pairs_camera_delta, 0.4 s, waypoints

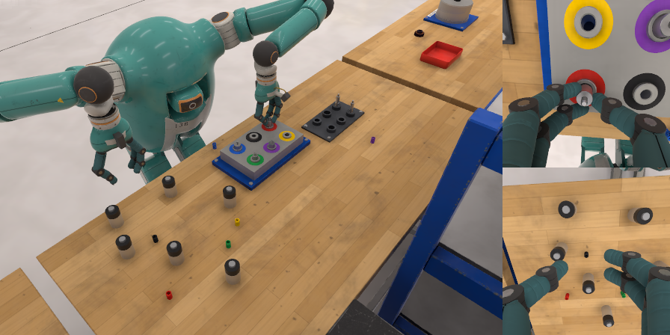R -299 10 904, 1 72 70, 68 -51 52, 40, tips 0 -29 146, 12 28 146, -12 28 146. L 55 -156 1256, 6 70 71, -68 55 -48, 5, tips 0 13 145, 12 -13 147, -12 -4 145. Base. Camera 1700, -2 -72 -70

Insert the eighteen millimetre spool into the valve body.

R: position x=+0 y=+0 z=+0 thumb thumb_x=+0 thumb_y=+0 thumb_z=+0 index index_x=+0 index_y=+0 index_z=+0 middle middle_x=+0 middle_y=+0 middle_z=+0 | L: position x=+0 y=+4 z=+4 rotation rx=-0.1 ry=+0.0 rz=+0.0 grip=-5 thumb thumb_x=+0 thumb_y=-10 thumb_z=-4 index index_x=+0 index_y=+15 index_z=-7 middle middle_x=+0 middle_y=+1 middle_z=+0 | base forward=+0 left=+0 turn_left=+0.0
